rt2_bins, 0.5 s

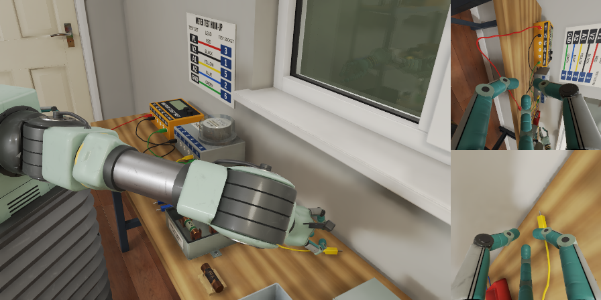R 366 -648 813, 66 -47 -59, -48 34 -81, 27, tips 0 -21 147, 19 11 147, -19 11 147. L 566 301 881, 71 -56 -42, 57 11 82, 28, tips 0 22 146, 19 -11 146, -19 -11 147. Base. Camera -374 -677 1397, 84 31 -45, 35 -94 0

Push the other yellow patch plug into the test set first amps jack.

0 108 108 130 128 128 71 208 128 128 128 128 128 128 128 128 128 128 128 128 128 128 128 205 128 128 128 128 128 128 128 128 128 128 128 128
